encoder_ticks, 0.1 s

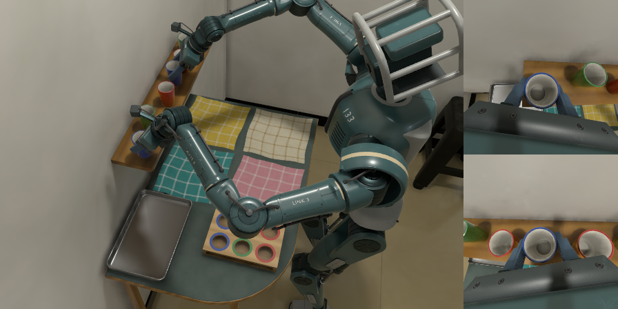R joints 116 23 -121 71 98 -45 34, 687 -126 1155, 61 17 -77, 27 -96 1, 55. L joints 86 36 -71 80 63 -71 32, 671 189 1148, 64 -12 -76, -19 -98 0, 54. Torso joints 464. Base. Camera 239 876 2064, 14 -61 -78, -97 -26 2
3366,2311,671,2859,3163,1536,2430,55,3025,2456,1242,2957,2760,1238,2412,54,464,0,0,2048

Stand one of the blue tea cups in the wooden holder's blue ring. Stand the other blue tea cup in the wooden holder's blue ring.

3393,2326,655,2909,3151,1540,2465,51,3024,2479,1246,3004,2759,1223,2434,50,464,0,0,2048
